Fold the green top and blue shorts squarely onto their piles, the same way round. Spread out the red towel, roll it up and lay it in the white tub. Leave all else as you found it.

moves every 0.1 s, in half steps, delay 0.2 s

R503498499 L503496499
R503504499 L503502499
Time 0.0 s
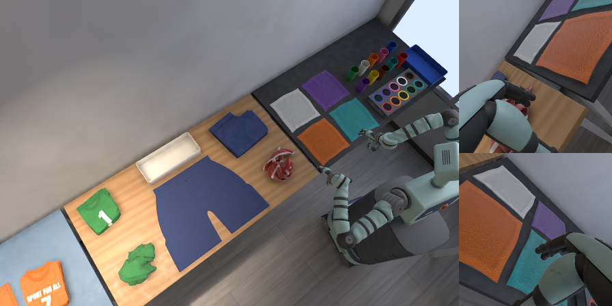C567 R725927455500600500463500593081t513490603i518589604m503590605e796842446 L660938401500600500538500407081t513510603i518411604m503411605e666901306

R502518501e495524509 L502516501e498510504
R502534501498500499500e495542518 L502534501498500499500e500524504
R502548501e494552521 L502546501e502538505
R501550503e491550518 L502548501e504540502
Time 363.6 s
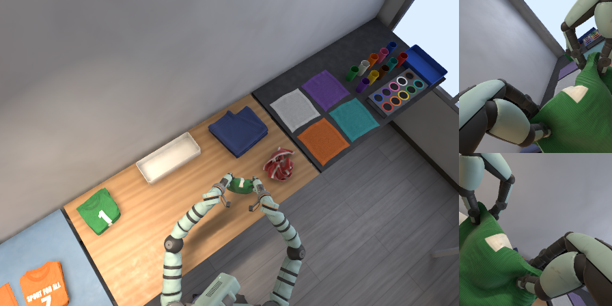C567 R553898378480589540482457588005t518528605i518546606m505546604e604911292 L526898381529589534463543418003t513471605i518455606m504457606e457901300

L496496496
hold
hold
R497496496500498500500 L497498496500498500500
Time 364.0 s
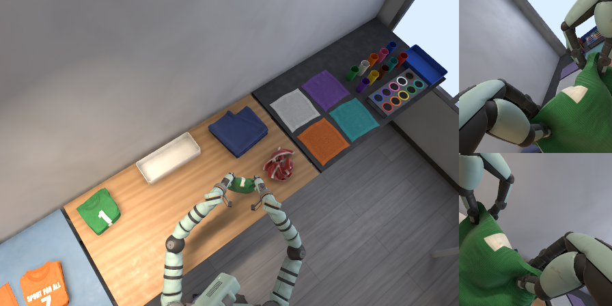C567 R553898378480589540482456588005t518528605i518546606m505546604e604911292 L526898382529589534463544418003t513471605i518455606m504457606e457901300

R495496497 L496498496
hold
hold
hold
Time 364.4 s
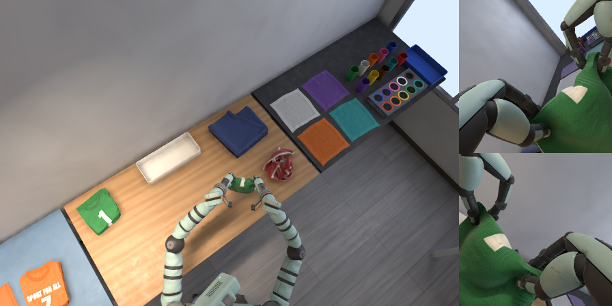C567 R553898378479589540481457588005t518528605i518546606m505546604e604911292 L525898382528589535463543418003t513471605i518455606m504457606e457901300

hold
hold
hold
hold
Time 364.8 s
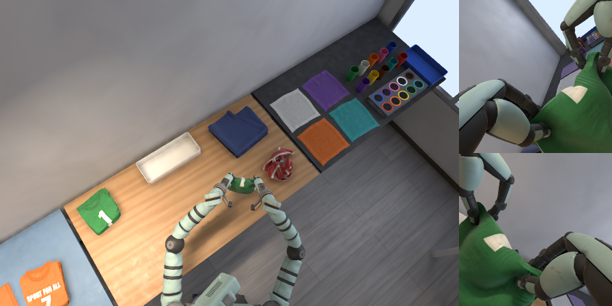C567 R553898378479589540481457588005t518528605i518546606m505546604e604911292 L525898382528589535463543418003t513471605i518455606m504457606e457901300

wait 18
B501501504
B503502514
B506503527
B509505541
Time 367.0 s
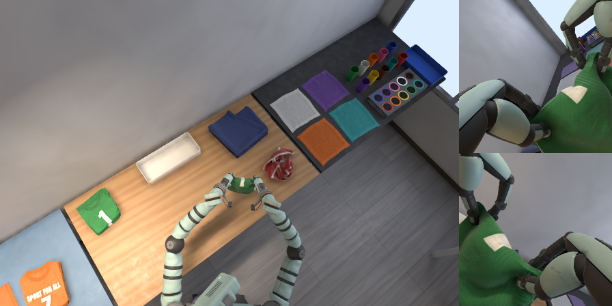C567 R552897378479589540481456588005t518528605i518546606m505546604e603911293 L525898382528589535464543418003t513471605i518455606m504457606e456901300

B511508552
B512509561
B514510567
B515511572
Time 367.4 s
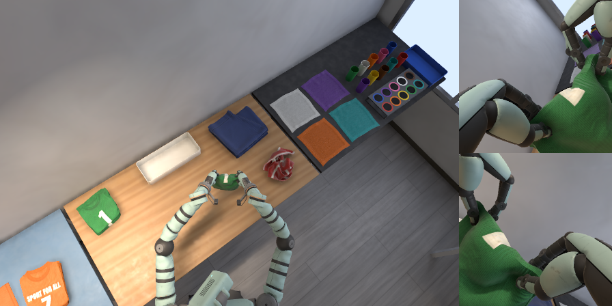C567 R527898385475589537471457585005t518528605i518546606m505545604e588911306 L500898386524590538474543414003t513471605i518455606m504457606e441901296

B515511573
B514510571
B514510567
B513509560
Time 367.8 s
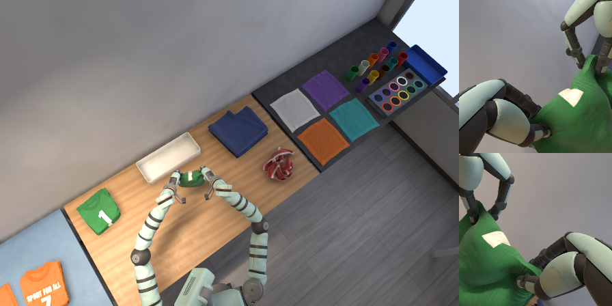C567 R480898390467589531453457577004t519528605i518546606m505545604e557911326 L453898384515589542493543410003t513471605i518455606m504457606e415901284

B510507550
B508505540
B506504527
B503502513
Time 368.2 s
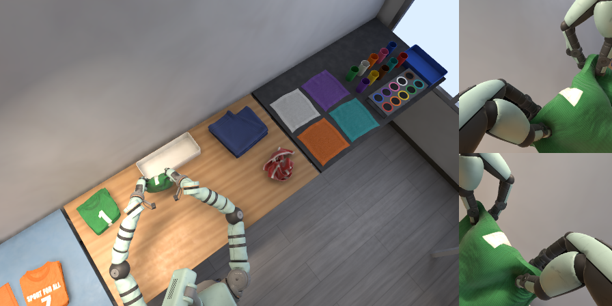C567 R439898385463590524439457567004t520528605i518546606m505544603e527911337 L413898375507589544510543410003t513471605i518455606m504457606e395901270

B504500509
B512499519
B523498534
B533498549
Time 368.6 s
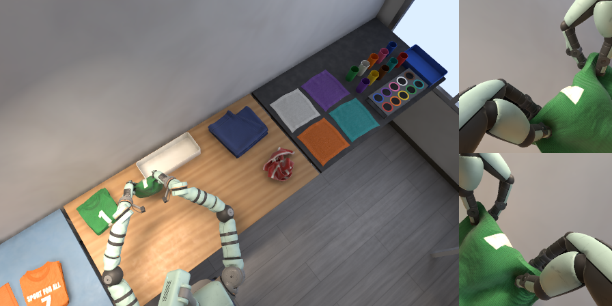C567 R427897382461589522436456563004t520528605i518546606m505544603e517911340 L402898370505589545515544411003t513471605i518455606m504457606e390901265

B540499559
B543499565
B543499566
B540498561
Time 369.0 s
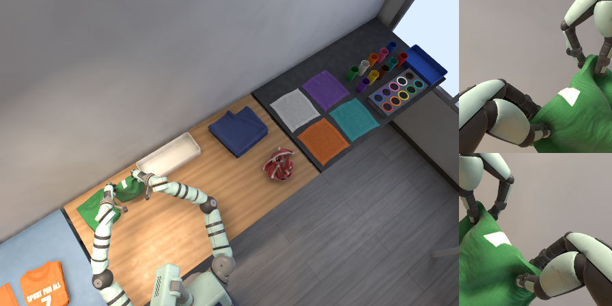C567 R396898383458589516427457554004t520528605i518546606m505543603e491911352 L373898368498590544527543414003t513471605i518455606m504457606e376901261

B534498552
B525499539
Ri497471484 B515500523
hold
